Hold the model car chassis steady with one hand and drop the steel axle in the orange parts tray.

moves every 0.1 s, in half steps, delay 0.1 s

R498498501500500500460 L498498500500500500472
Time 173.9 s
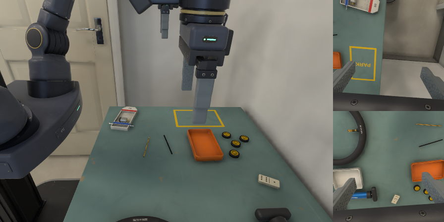C530 R511540326500600500493500600110e434467318 L497528433500600500494500600110e422463456

R491502510500500500460 L491506496498492501500
R482510527500502500460 L480516489495482505500
R469518546500504500460 L465528482492472508500
R459524562500506500460 L457538474489468510500
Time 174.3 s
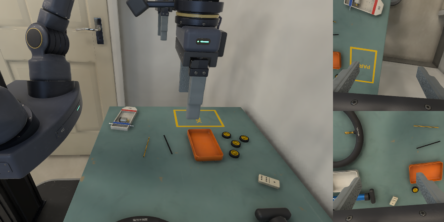C530 R509541330500600500494500600084e434466319 L494531431498600498485502599089e422463456

R453528569500506500460 L451544470489466510500
R455528570500504500460 L451546470491466510500
R454532574500504500467 L453550471489464512500
R455534572500506500500 L457550472489466512500
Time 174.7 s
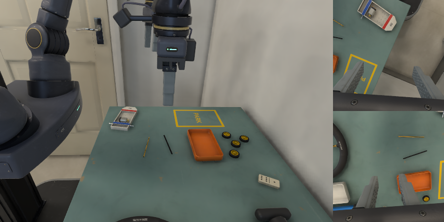C530 R500548345500600500498500600027e430463321 L485541425492599489460507591082e418462457

R455534572 L457552472489466510500
R456536568500504500500 L457552472489466510500
R456538568500506500500 L459554474489464510500
R456540568 L465554475489464510500
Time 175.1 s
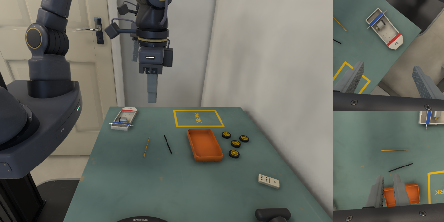C530 R490557361500600499503501600015e429462327 L475554418488597477435509575082e417462457

R456542568502504500500 L467558476489466510500
R459544562502506500500 L470558479489466510500
R459550562 L472562481489464512500
R461554561500504498500 L475562482489466512500
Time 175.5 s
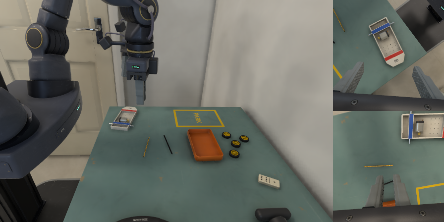C530 R482565373500600500506500600015e431463332 L470565414487594468419509558082e419462458

R464560557500506498500 L479564485489466510500
R468562548500506500500 L484564488491466510500
R473566539500504500500 L486562489491464510500
R482560527502504500500 L494552492489466510500
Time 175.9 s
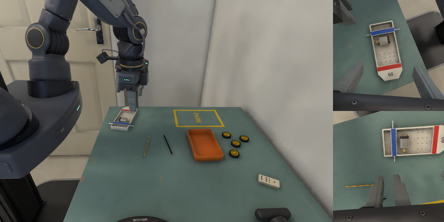C530 R475578385500600499510501600015e436465342 L466579411489590459406504535082e426465458

R488550516502504500500 L495540495490468508500
R493536504500504500500 L499528496492474506500
R496520501 L499514496495484505500
R498506500 L498504500
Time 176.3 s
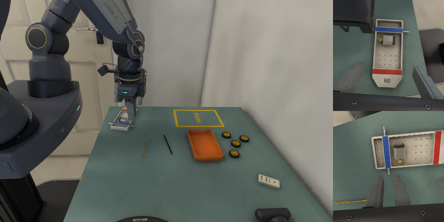C530 R473588388500600499513501599015e441469350 L465587410493587451401500514082e432470460

hold
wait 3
L499498498
L497498497
R496498499
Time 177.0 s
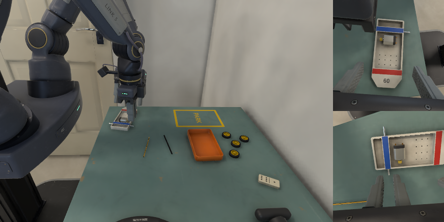C530 R473589388500600500513500599015e442469350 L465587410493587450401500513082e433470461

hold
hold
R500500498 L498500500
R500506498 L499512498
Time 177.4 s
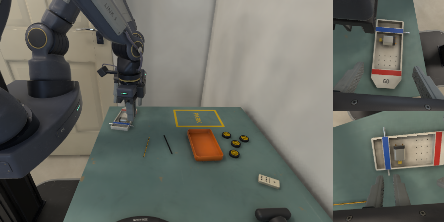C530 R473589388500600500512500599015e441469350 L465587410493587450401500513082e433470461

R502514499 L500524498
R502518499 L500530498500498500500
R500518500 L500530498
R498514500 L499524498
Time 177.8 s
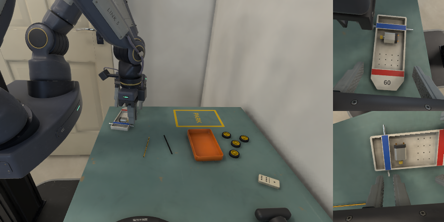C530 R474592388500600500512500599015e443470351 L465592410494586450401500512082e437473461

R498510500 L498516500
hold
L498502500
hold
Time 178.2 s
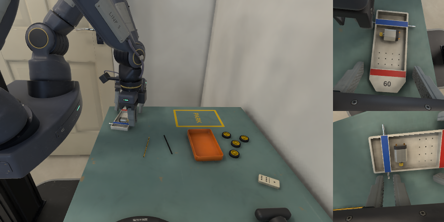C530 R474594388500600500512500599015e444472353 L465596410494586450401500512082e440476462

hold
R499508498 L498498500500500500460
R499516498 L498498500500500500460
R499516498 L498498500500500498460
R498510500
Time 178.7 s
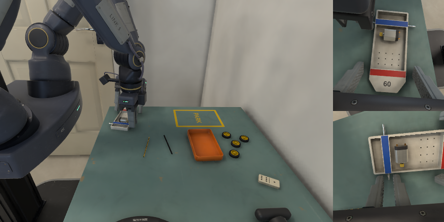C530 R474596388500600499512501599015e446473354 L465596410494586450401500512082e440476462

L498498500500500500500
L499500498500500500460
L499500498500500500460
L498500500500500500490
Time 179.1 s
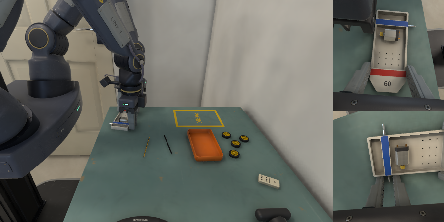C530 R474597388500600500513500599015e446473354 L465595410494587450401500512060e440476462

L498500500500500500490
L498500500500500500490
hold
hold
hold
R498500500500498500485
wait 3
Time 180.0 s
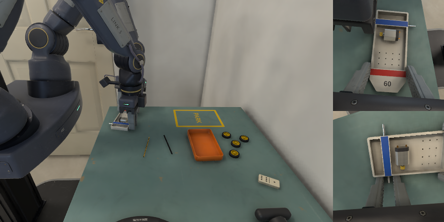C530 R473597388500600500512501599011e446473354 L465595410494587450401500512060e440476462

hold
hold
R505498497
R517498496
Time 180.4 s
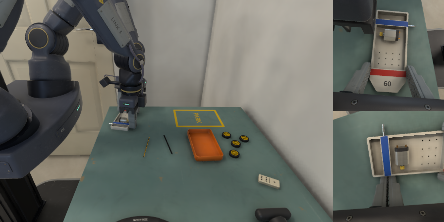C530 R474597388500600500512500599002e446473354 L465595410494587450401500512060e440476462

R534498494
R553500492
R564500490
R568498491
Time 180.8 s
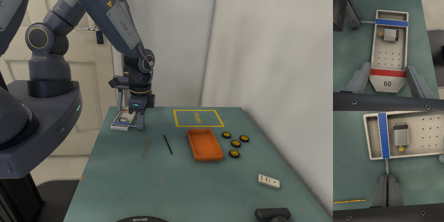C530 R482597387499600499512501599002e449475353 L465595410494587450401500512060e440476462

R559498493
R545498494
R523496497
R509492498
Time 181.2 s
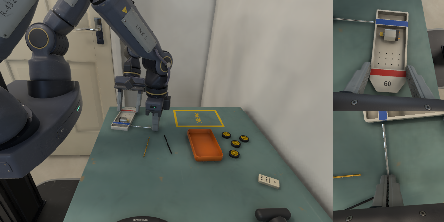C530 R494597385499600499512501599002e454480351 L465595410494587450401500512060e440475462

R500484500
R498472500
R503468497500508500500
R515474489500520500500
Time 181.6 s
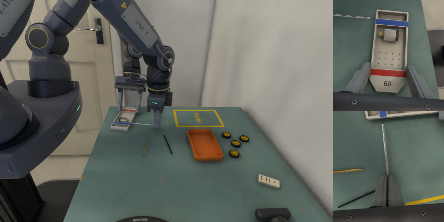C530 R495592385500600500514500599002e452478349 L465595410494587450401500512060e440475462

R527480480500530500500
R535480471500534500500
R543482465500536498500
R545486463500538498500
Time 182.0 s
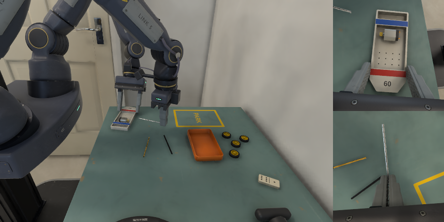C530 R501588381500600500533500594002e452477348 L465595410494587450401500512060e440475462

R547488464500538500500
R547490464500538500500
R547494464500538500500
R547496464500538500500
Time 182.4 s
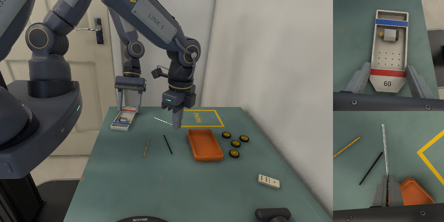C530 R511586373500600500558500581002e455479346 L465595410494587450401500512060e440475462

R547498464500538498500
R545500463500538498500
R547502464500538498500
R547506466500536500500
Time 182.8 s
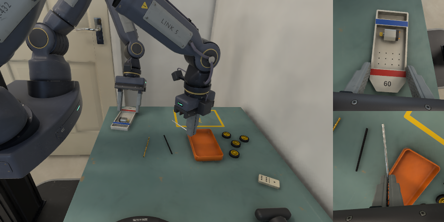C530 R522586365500600500579500562002e459483345 L465595410494587450401500512060e440475462

R543510467498538500500
R537510472500538500500
R530510476500534498500
R523510481500528498500
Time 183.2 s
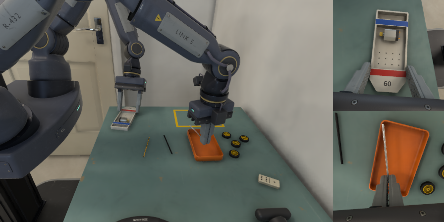C530 R531588359499600500593500538002e464490346 L465595410494587450401500512060e440475462

R513508489500518500500
R505504495500508500500
hold
hold
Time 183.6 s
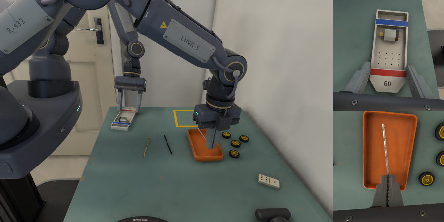C530 R533590357500600500596500527002e466493346 L465595410494587450401500512060e439475462

hold
R500514498
R500530498
R500530498
R500518500
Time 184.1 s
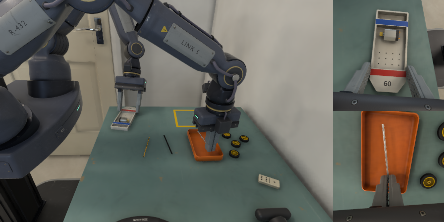C530 R534594357500600500596500527002e467496346 L465595410494587450401500512060e439475462

R498508500
hold
hold
hold
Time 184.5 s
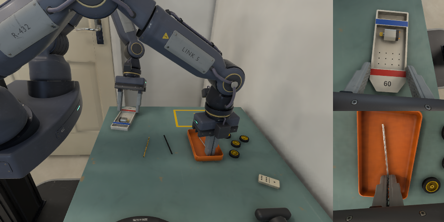C530 R534596357500600500596500527002e468496346 L465595410494587450401500512060e440475462

R498498500500500500515
hold
hold
hold
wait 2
